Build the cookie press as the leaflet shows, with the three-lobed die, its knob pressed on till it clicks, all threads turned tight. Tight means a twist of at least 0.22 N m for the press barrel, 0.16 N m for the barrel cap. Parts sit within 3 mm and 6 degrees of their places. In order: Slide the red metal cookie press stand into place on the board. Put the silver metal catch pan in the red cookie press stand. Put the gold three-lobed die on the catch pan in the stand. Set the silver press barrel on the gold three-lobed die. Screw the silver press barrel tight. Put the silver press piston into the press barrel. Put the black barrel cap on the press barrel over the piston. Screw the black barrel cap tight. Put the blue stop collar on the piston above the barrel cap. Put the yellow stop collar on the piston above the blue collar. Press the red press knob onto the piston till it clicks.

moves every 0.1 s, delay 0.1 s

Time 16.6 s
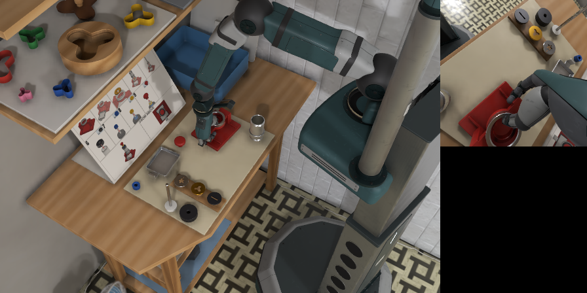C554 R489842519534580550455560434035t508520624i520555621m505585626e516703500

R498500493500518500500t514531491i500505501m499475494
R498500491500518500500t517531491
R499501488500519501500t519533491i500501501m499473493
R500501487501519501500t520536489i499499500m499472493
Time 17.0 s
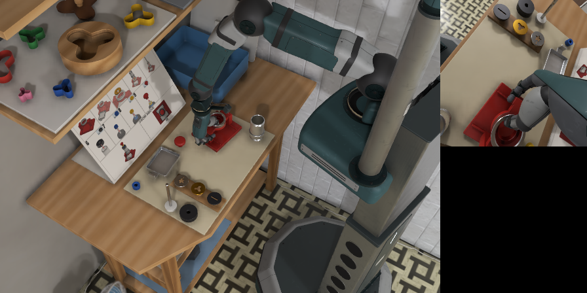C554 R489842517545580540441560446038t505519623i521558622m506584626e516703499

R500501486500520500500t521537488m498472492
R500501486500519500500t521537488
R500503487500517500500t522536488i500501500m498473492
R500503490500513500500t522536488m499474493
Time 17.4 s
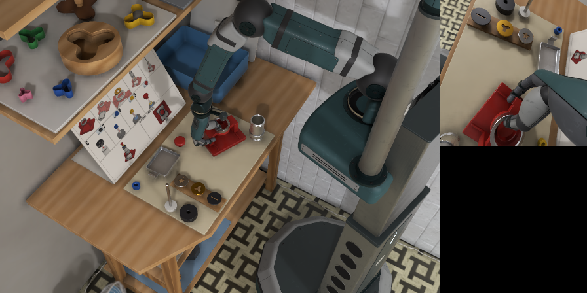C554 R490842512553580528429560463037t506518623i520557622m504583626e516703498

Rt519536490i500502501m500477494
Rt511518498i500501501m500489499
Rt500501500i500501500m500501500
Rt500498500i500503500m500503500
